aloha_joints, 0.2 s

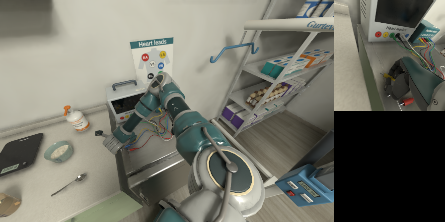R joints 88 39 -128 106 -135 81 -17, 525 -210 847, 24 8 -97, 29 -96 0, 0, tips 19 35 106, 19 55 108, 6 44 69, -10 40 61, -21 39 55. Torso joints 747. Base. Head -53 44. Camera 103 -69 1471, 43 -57 -70, -80 -60 0
[1.543, 0.672, -2.227, 1.851, -2.354, 1.417, -0.298, 0.00, 0.019, 0.035, 0.106, 0.019, 0.055, 0.108, 0.006, 0.044, 0.069, -0.010, 0.040, 0.061, -0.021, 0.039, 0.055, 0.747, 0.000, 0.000, 0.000, -0.924, 0.772]

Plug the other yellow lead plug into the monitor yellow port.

[1.564, 0.678, -2.220, 1.870, -2.339, 1.441, -0.299, 0.00, 0.020, 0.054, 0.094, 0.023, 0.035, 0.094, 0.006, 0.044, 0.067, -0.010, 0.040, 0.059, -0.020, 0.040, 0.053, 0.747, 0.000, 0.000, 0.000, -0.923, 0.772]
